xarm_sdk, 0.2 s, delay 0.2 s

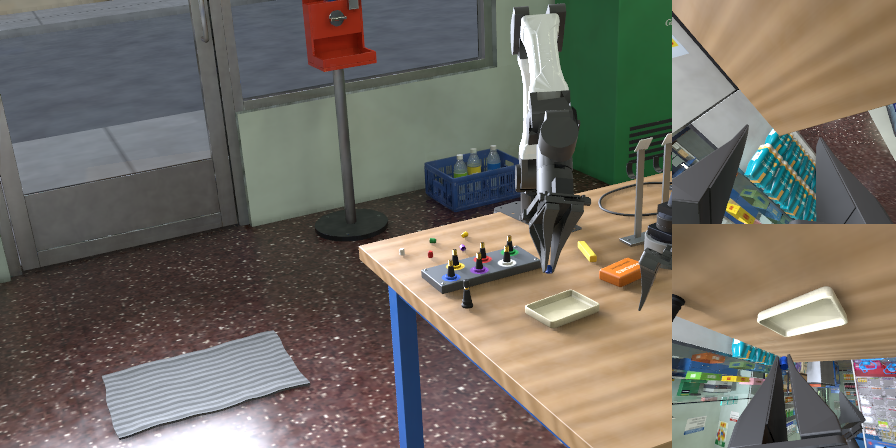R 290 8 74, 44 55 -70, -87 46 -19, 9. L 338 306 124, 45 -10 -89, -49 80 -34, 75. Camera 1158 1034 700, -41 -84 -37, -88 47 -9
right.set_servo_cartesian([289.6, 7.9, 73.5, -165.2, 43.2, -107.6])
right.set_gripper_position(105)
left.set_servo_cartesian([338.4, 305.6, 124.1, -159.1, 18.3, -141.5])
left.set_gripper_position(850)

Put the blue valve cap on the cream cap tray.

right.set_servo_cartesian([280.9, 21.2, 61.5, -176.9, 40.2, -120.1])
right.set_gripper_position(69)
